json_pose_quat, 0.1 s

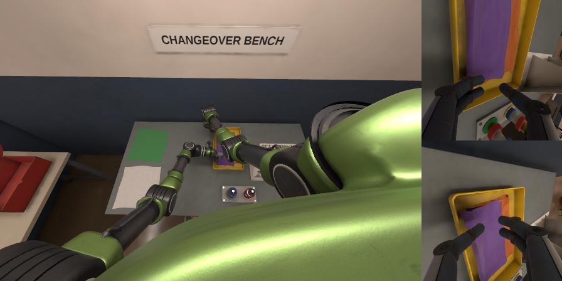R 585 -292 83, -23 -56 -79, -31 -73 61, 24, tips 0 -21 146, 12 20 147, -12 20 146. L 385 -209 82, -23 -56 -80, -31 -74 60, 25, tips 0 22 146, 12 -21 147, -12 -20 147. Base. Head -22 62. Camera 95 -26 981, 43 -17 -88, -37 -93 0
{"right": {"position": [0.585, -0.292, 0.083], "rotation": [0.314, 0.929, -0.187, -0.063], "gripper": 0.024, "thumb": [0.000, -0.021, 0.146], "index": [0.012, 0.020, 0.147], "middle": [-0.012, 0.020, 0.146]}, "left": {"position": [0.385, -0.209, 0.082], "rotation": [0.312, 0.930, -0.185, -0.062], "gripper": 0.025, "thumb": [0.000, 0.022, 0.146], "index": [0.012, -0.021, 0.147], "middle": [-0.012, -0.020, 0.147]}, "base": [0.000, 0.000, 0.000], "head": [-0.383, 1.083]}

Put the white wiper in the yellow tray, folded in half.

{"right": {"position": [0.587, -0.283, 0.097], "rotation": [0.278, 0.940, -0.189, -0.057], "gripper": 0.025, "thumb": [0.000, -0.021, 0.145], "index": [0.012, 0.020, 0.146], "middle": [-0.012, 0.021, 0.146]}, "left": {"position": [0.389, -0.200, 0.097], "rotation": [0.277, 0.941, -0.187, -0.056], "gripper": 0.026, "thumb": [0.000, 0.022, 0.145], "index": [0.012, -0.021, 0.146], "middle": [-0.012, -0.021, 0.147]}}
